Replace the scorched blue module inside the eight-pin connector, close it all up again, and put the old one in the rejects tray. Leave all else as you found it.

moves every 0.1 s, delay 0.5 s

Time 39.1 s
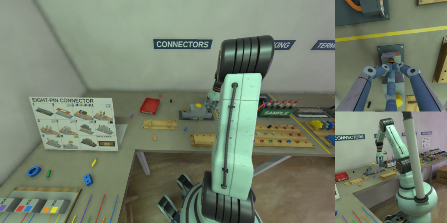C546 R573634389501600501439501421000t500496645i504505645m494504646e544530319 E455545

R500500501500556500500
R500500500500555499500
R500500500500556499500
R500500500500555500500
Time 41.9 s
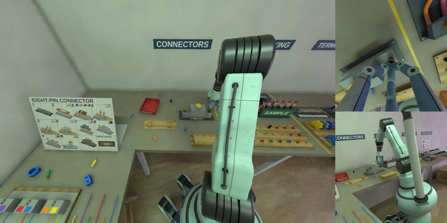C546 R573633388500600500540500408000t500493647i506505647m493504647e544529318 E455545

R500509500499456500500t500511494i487492492m514493492
R500509500499446500500t500519488i478487483m523488483
R500509500499443500500t500522486i475484479m527485479
R500508500499443501500
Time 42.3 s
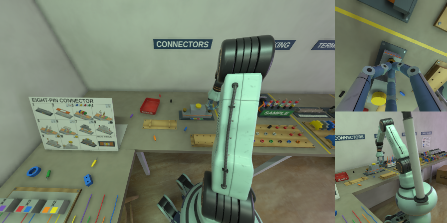C546 R573634388500600500482500402000t500493646i506505647m493504647e544529318 E455545

R499508500499444501500t500521487i476484480
R499508500500443501500
R500508500500443500500
R500508499499443500500t500521487i476483480m527484480
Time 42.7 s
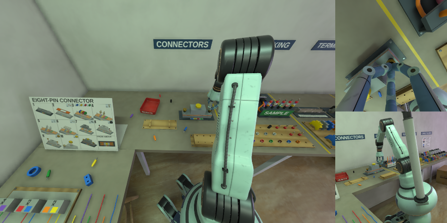C546 R573634389501600500552500415000t500495645i505505645m494504645e544530319 E455545

R500508499499443500500
R500508499499443501500
R500508499499443501500
R500508500499443500500
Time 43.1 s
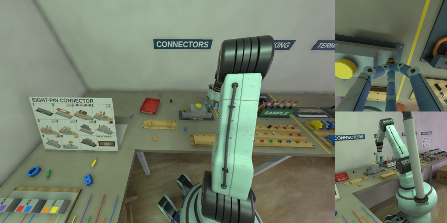C546 R573634389500600501596500471000t500496645i504506645m494504646e544530319 E455545

R500508500499443500500
R501508500499443501500
R501509500499444501500
R501509500500443500500
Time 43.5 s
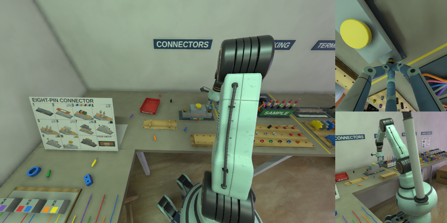C546 R573634389500600501586500551000t500496646i504505646m494504646e544529318 E455545

R500509499500443500500
R500509500499443500500
R501509500499443501500
R501509500499443501500
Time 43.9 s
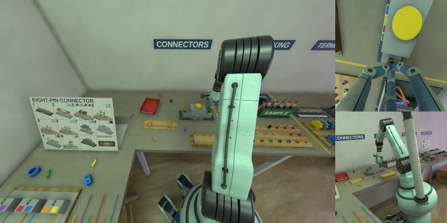C546 R573634389500600500520500598000t500496646i504505646m494503646e544530319 E455545

R500509500499443500500
R500509500499443500500t500519489i478485483m524486482
R500509500499442500500t500516492i483487488m520489487
R500509500499443500500t500512495i488490492m515492492
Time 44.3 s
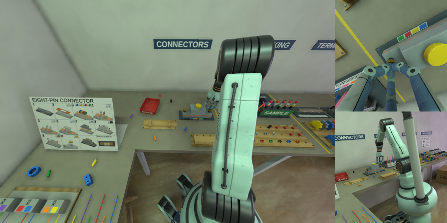C546 R573634389500600501441500581000t500496646i504505646m494503646e544529318 E455545

R500509500499443501500t500507497i493493495m510494495
R500509500499443501500t500506497i494493496m509495496
R500509500500446501500t500507496i492492495m510494495
R499509500500466500500t500508496i491492494m511493494
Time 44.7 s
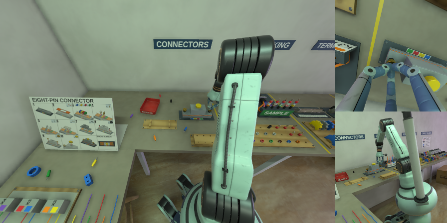C546 R573634389500600500400500500000t500496646i504506646m494504646e544529318 E455545

Rt500509495i490491493m513493493
R500509500499497500500t500510495i489491493
Rt500511494i488490491m515492491
R500508500t500512494i487489491m516491491
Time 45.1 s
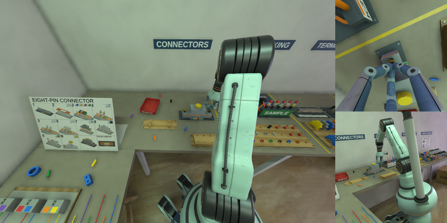C546 R573634389500600501431500428000t500495647i505506646m493504647e544529318 E455545

R499503500t500513493i486489490m517491490
R499497500499502500500
R500496500500515500500t500505495i493493493m509495493
R500497500500530500500t500491499i506501499m496502498
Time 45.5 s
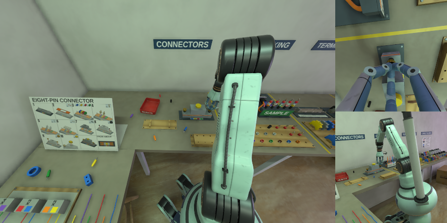C546 R573634389500600501439501421000t500495646i505506646m493504646e544529318 E455545

R500499500500541500500t500481500i515507500m486508500
R500500500500546500500t500482501i516508501m485509501
R500500500500545500500
R500500500500538500500i506503501
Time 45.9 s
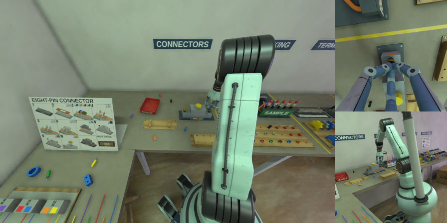C546 R573633388500600500432500427000t500495647i505505646m494504647e544529317 E455545

R500500500500522500500
R500501500500508500500
R500504500
R500509500
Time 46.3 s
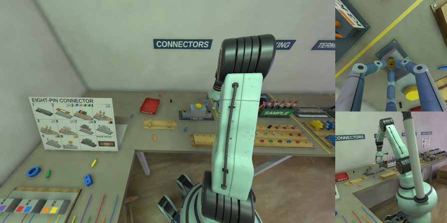C546 R573633388500600500403500474027t500477647i518511646m482510646e544529317 E455545

R500511500
R500510500t500506500i496497500m505497500
R500506500
Rt500506500i495497500m505497500
